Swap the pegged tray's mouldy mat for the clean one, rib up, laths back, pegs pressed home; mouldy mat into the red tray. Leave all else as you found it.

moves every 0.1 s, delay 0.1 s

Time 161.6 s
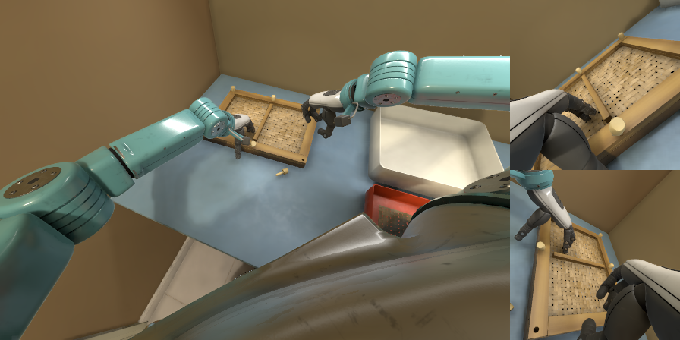C557 R539595344500600500450500587021t516522607i517572608m506544574e617534294 L489619353511599501467504406096t515512623i524394624m506394625e431560273 E474557

L500491500
L500484500
L500478500
L500475500
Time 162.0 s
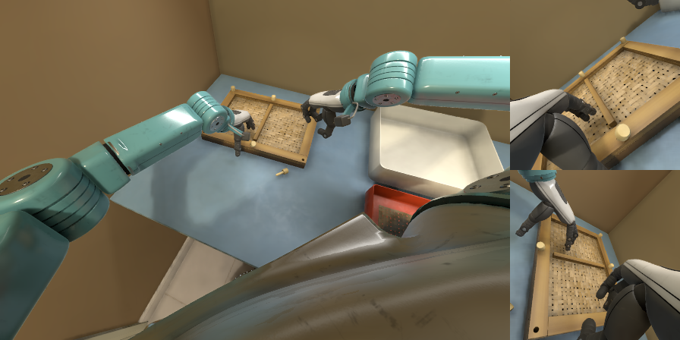C557 R539595344500600500450500587021t516522607i517572608m506544574e617534294 L489612353511599501467504406096t515512623i524394624m506394625e429557274 E474557

L500476500
L500481500
L500488500
L500494500
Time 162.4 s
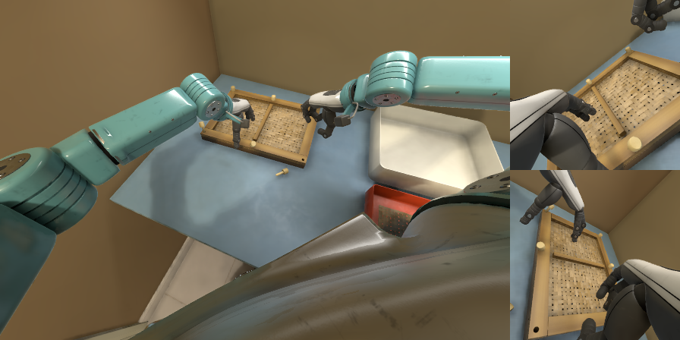C557 R539595344500600500450500587021t516522607i517572608m506544574e617534294 L489604353511599501467504406096t515512623i524394624m506394625e427553275 E474557

hold
hold
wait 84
Li498500500m499513500
Li495500500m498539491
